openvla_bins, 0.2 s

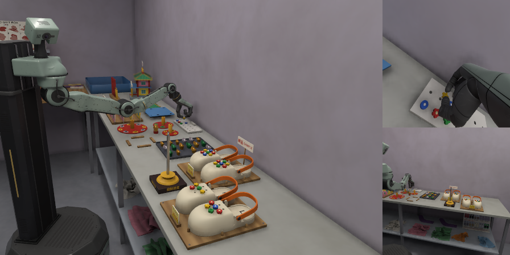R -48 -65 2097, -3 94 33, 91 -11 41, 5, tips 22 37 128, 25 71 131, 8 53 80, -13 49 72. Base. Camera 667, 4 -94 -33

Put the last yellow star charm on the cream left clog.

128 128 128 128 128 128 0 128 128 128 128 128 128 128 129 128 128 129 127 128 128 128
